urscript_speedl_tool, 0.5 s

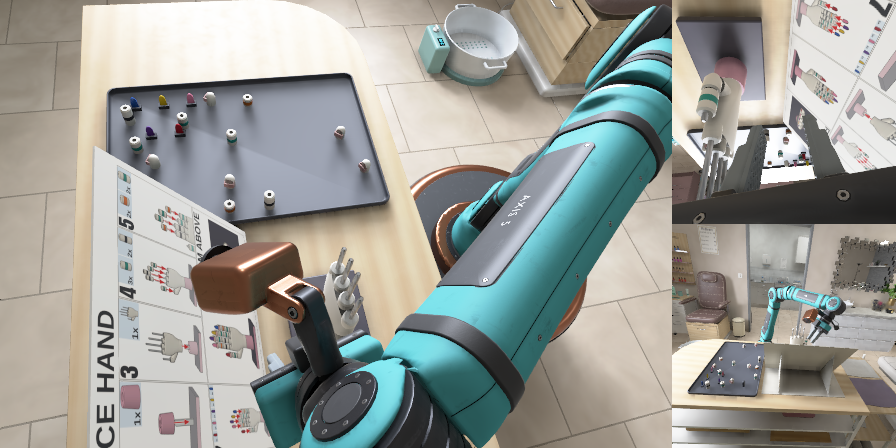R 19 490 100, -22 88 43, -89 0 -46, 36. Camera 692, 11 88 47, 99 -12 0

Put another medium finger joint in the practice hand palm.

speedl(in_tool([-0.173, -0.014, 0.148, 0.02, 0.35, 0.13]), a=5)
rq_move(173)
